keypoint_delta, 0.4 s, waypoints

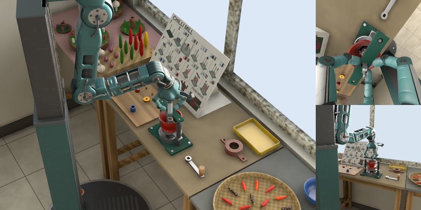R 44 1438 1502, -2 100 -4, -84 -4 -53, 28, tips 0 -29 136, 17 10 136, -17 10 135. Base. Camera 1590, 0 68 73, 100 0 0

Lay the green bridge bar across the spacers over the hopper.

R500514500486500492510500508t500510495i497492497m503492496 B500500500
